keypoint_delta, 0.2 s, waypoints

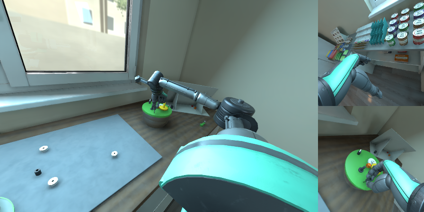R 33 315 630, 1 100 5, 36 -5 93, 5, tips 15 36 124, 24 56 125, 7 55 125, -10 43 56, -22 42 51. L -476 265 -306, 0 100 0, 100 0 -2, 96, tips 15 12 123, 21 -106 124, 4 -106 125, -13 -107 122, -28 -104 102. Base. Head -59 20. Camera 477, 8 44 90, 98 -17 0

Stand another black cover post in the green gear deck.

R500502500501500505498501495t501513496i498492497m499495498r500500500l501499500 L500500500 B500500500 E501500
